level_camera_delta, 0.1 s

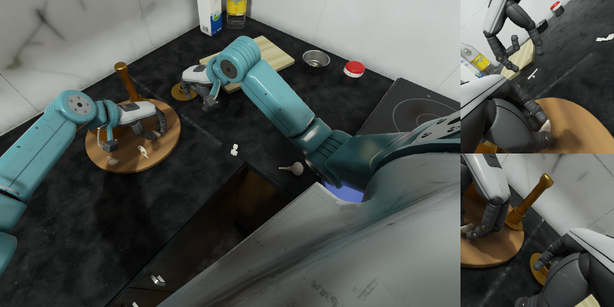R -94 453 467, -11 99 9, -77 -14 63, 30, tips 15 16 125, 15 78 126, 6 44 74. L -206 501 392, 14 99 8, -62 15 -77, 14, tips 15 -33 124, 21 -62 125, 4 -60 125. Base. Head -37 57. Camera 531, 0 84 54, 100 0 0

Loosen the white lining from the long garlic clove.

R500500500500499500499t501501500i500500500m500500500 L500500500500500500504t500504500i500500500m500500500 B500500500
